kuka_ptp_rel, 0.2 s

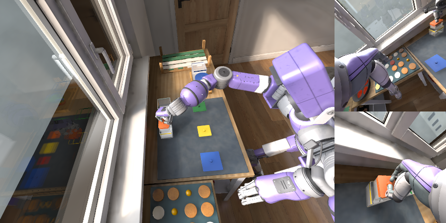R joints 137 22 -103 62 -115 79 -101, 727 -177 133, 3 -2 -100, 81 -59 4, 3, tips 17 34 107, 18 59 109, 6 45 63, -11 43 56. L joints 156 71 -67 120 97 -106 50, 407 271 338, 0 0 -100, -100 0 0, 96, tips 15 12 123, 21 -106 124, 4 -106 125, -13 -107 122. Torso joints 285. Base. Camera 626 380 915, 8 -63 -77, -99 5 -13

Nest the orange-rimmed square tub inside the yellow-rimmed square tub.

R: PTP_REL {A1 -0.67, A2 0.13, A3 -0.22, A4 0.21, A5 -0.43, A6 -0.55, A7 0.52}
R: GRIP(0.6)
